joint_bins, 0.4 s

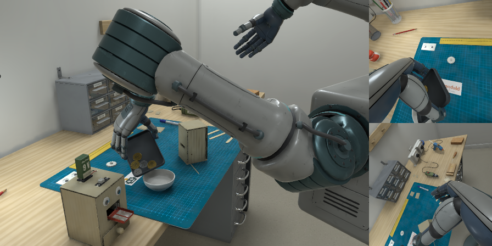R joints 148 58 72 116 77 85 -64, 503 -94 356, 41 76 -51, 57 -65 -50, 93, tips 15 -10 122, 21 103 119, 4 105 123, -13 105 119, -28 101 98. L joints 145 48 35 108 77 83 -84, 544 238 107, 7 -40 -91, -33 -87 36, 85, tips 14 2 123, 22 -99 120, 5 -98 123, -12 -93 120, -28 -94 102. Torso joints 648. Camera -146 610 453, 74 -57 -35, -62 -79 -1

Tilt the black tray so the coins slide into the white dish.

128 128 128 128 128 128 128 255 128 128 128 128 128 128 128 128 128 128 128 128 128 128 128 133 138 127 132 126 129 154 193 128 128 128 128 128 128 128 129 128 128 128 128 128 128 128 128
